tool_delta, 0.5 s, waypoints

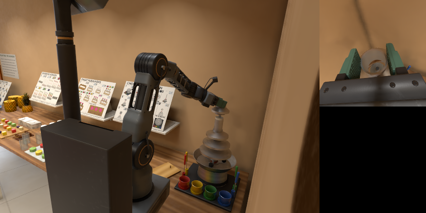R 333 255 980, 94 34 6, 7 0 -100, 50. Base. Camera 727, 1 28 96, 100 -4 0

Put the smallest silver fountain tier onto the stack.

R482499507499500500490 B500500500
